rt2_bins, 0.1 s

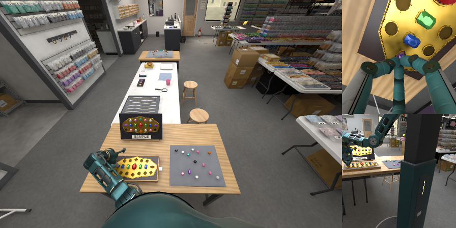R 508 223 57, 1 1 -100, -94 34 0, 2, tips 0 -6 153, 10 6 153, -10 6 153. Base. Head -19 45. Camera 101 -29 834, 67 -23 -71, -33 -94 0

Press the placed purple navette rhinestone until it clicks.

0 128 128 127 128 128 128 255 128 126 129 130 130 130 125 130 130 128 128 128 128 128
